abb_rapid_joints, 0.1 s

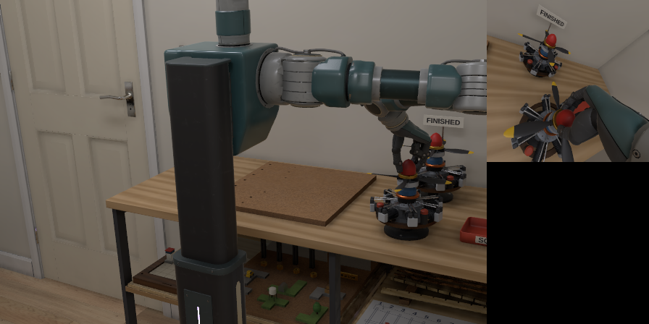R joints 84 81 -102 137 39 -81 100, 411 -290 182, 0 3 -100, 81 -58 -2, 30, tips 16 23 124, 24 66 125, 7 69 125, -10 43 56, -22 42 51. Torso joints 782. Base. Camera -1103 -711 695, 82 49 -30, 50 -86 -5
MoveAbsJ [83.5,80.9,-102.2,136.9,38.9,-81.4,100.4], vmax, fine, tool0;
g_MoveTo 29.9;
Set_thumb [15.8,22.8,124.2];
Set_index [24.3,66.0,125.4];
Set_middle [6.6,69.4,125.0];
Set_ring [-10.5,42.9,55.8];
Set_little [-21.9,42.0,50.5];
Set_torso [782.2];
Set_base [0.0,0.0,0.0];

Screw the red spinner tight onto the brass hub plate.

MoveAbsJ [83.2,70.2,-100.1,132.1,49.0,-102.0,128.5], vmax, fine, tool0;
g_MoveTo 14.9;
Set_thumb [14.5,38.7,120.7];
Set_index [22.3,57.8,123.2];
Set_middle [5.7,61.6,122.3];
Set_ring [-10.6,42.6,56.0];
Set_little [-21.4,41.8,51.1];
Set_base [0.0,-0.1,0.0];
